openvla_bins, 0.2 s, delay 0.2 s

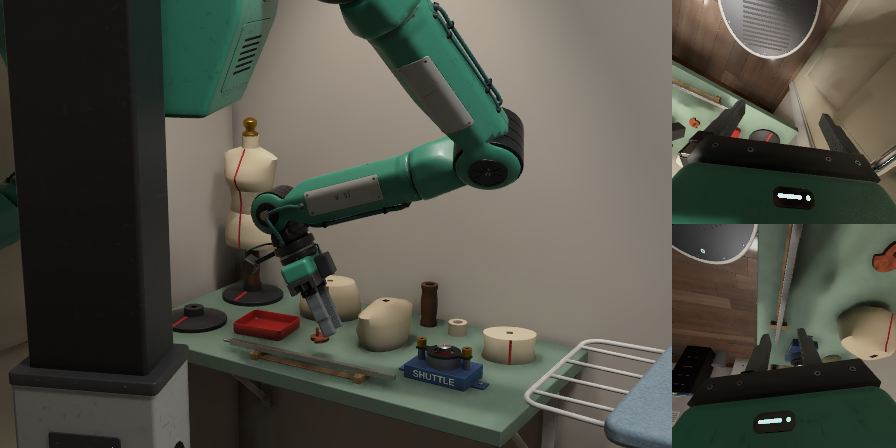R -8 166 1659, 41 91 5, 20 -15 97, 40. L -341 51 1633, -1 97 25, -99 -5 16, 110. Base. Camera 659, 1 -97 -25

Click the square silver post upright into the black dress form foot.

129 133 127 132 150 126 92 128 128 128 128 128 128 255 128 128 128
